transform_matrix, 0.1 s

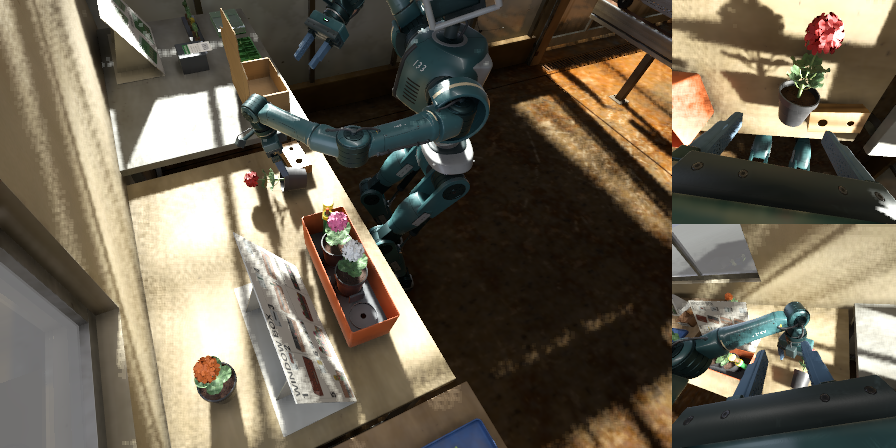R 446 68 461, 63 55 -55, 66 -75 0, 46. L 531 140 165, -29 -3 -96, 11 -99 0, 110. Base. Camera 504 1056 1045, -11 -59 -80, -99 11 5
right matrix: 0.417 0.658 0.627 0.446 0.364 -0.753 0.548 0.068 0.833 0.000 -0.553 0.461; gripper: 0.046
left matrix: 0.951 0.114 -0.286 0.531 0.109 -0.993 -0.033 0.140 -0.288 0.000 -0.958 0.165; gripper: 0.110
base: 0.000 0.000 0.000

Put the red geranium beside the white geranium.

right matrix: 0.417 0.658 0.627 0.446 0.364 -0.753 0.549 0.068 0.833 -0.001 -0.553 0.460
left matrix: 0.937 0.131 -0.322 0.554 0.125 -0.991 -0.041 0.127 -0.325 -0.002 -0.946 0.133
